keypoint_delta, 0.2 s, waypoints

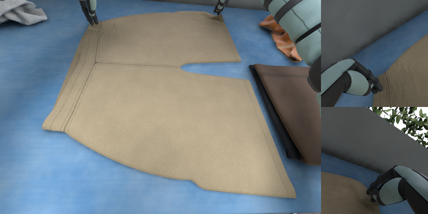R 224 275 572, -20 97 16, 41 -6 91, 0, tips 11 45 99, 18 42 103, 4 35 98. L -174 277 454, 5 100 3, 51 1 -86, 0, tips 11 -56 94, 17 -34 99, 3 -39 101. Base. Head -11 34. Camera 1108, 7 85 51, 100 -8 0

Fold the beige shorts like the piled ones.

R500500498496501492503500507t501481505i500510502m499515506 L499500501502501498502501498t500511509i503496501m499496503 B501500500 E501500
